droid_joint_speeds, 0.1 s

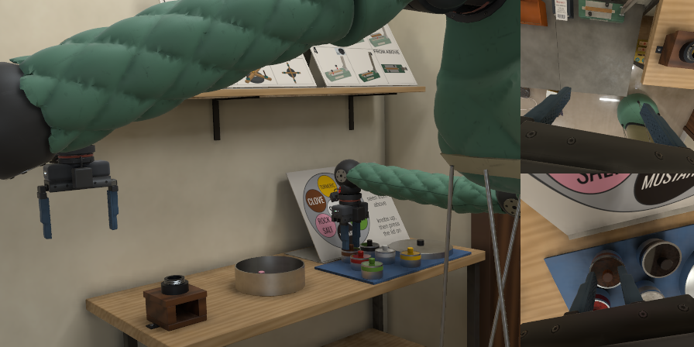R joints 34 19 -26 71 30 -96 9, 881 -281 880, 0 0 -100, 13 -99 0, 34. L joints 15 69 -21 110 70 -92 26, 630 563 1084, 0 0 -100, 0 -100 0, 110. Torso joints 930. Base. Camera -499 846 1295, 85 -51 -11, -52 -86 -4

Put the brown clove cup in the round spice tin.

[0.01, 0.00, 0.00, -0.02, 0.00, 0.00, -0.01, 1.00, 0.00, 0.00, 0.00, 0.00, 0.00, 0.00, 0.00, 0.00, 0.000, 0.000, 0.000, 0.00]
